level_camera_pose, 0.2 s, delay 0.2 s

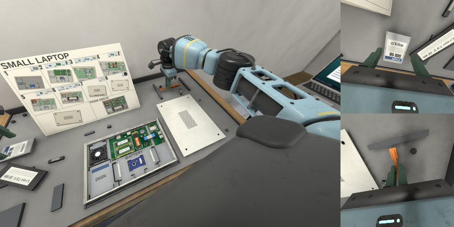R -13 428 569, -1 100 -1, -42 0 91, 7. L -595 403 189, -1 100 0, 42 0 -91, 80. Base. Head -32 50. Camera 475, 0 77 64, 100 0 0
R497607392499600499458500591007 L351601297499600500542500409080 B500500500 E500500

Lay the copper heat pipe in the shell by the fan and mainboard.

R494600383499600499436500576000
